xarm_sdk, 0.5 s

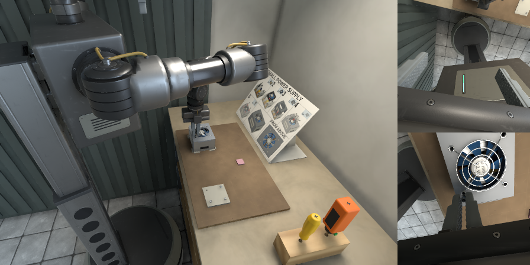R 396 -51 108, 0 0 -100, 94 -34 0, 8. L 270 60 592, 0 0 -100, -35 -94 0, 110. Base. Camera 1 -700 703, 42 66 -62, 85 -53 1
right.set_servo_cartesian([396.3, -51.5, 107.6, -179.9, 0.2, 70.3])
right.set_gripper_position(61)
left.set_servo_cartesian([270.0, 59.7, 592.5, -179.9, 0.2, -20.6])
left.set_gripper_position(850)
base.move(0.0, 0.0, 0.0)

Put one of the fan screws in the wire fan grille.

right.set_servo_cartesian([396.7, -51.2, 97.4, -180.0, 0.1, 70.3])
right.set_gripper_position(40)
left.set_servo_cartesian([269.9, 59.3, 592.5, -179.9, 0.2, -20.6])
